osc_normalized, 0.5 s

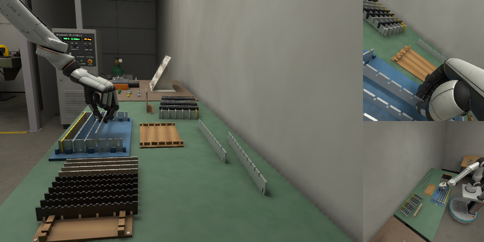R 542 161 81, 7 0 -100, 98 -19 7, 0, tips 21 56 176, 33 76 178, 9 76 178, -14 61 79, -31 59 72. Base. Camera 482 -863 344, 33 91 -26, 94 -34 2

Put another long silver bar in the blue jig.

[-0.011, 0.006, -0.031, -0.004, -0.029, 0.000, 1.00, 0.000, 0.000, 0.000, 0.000, 0.000, 0.000, 0.000, 0.000, 0.000, 0.000, 0.000, 0.000, 0.000, 0.000, 0.000, 0.000, 0.000, 0.000]
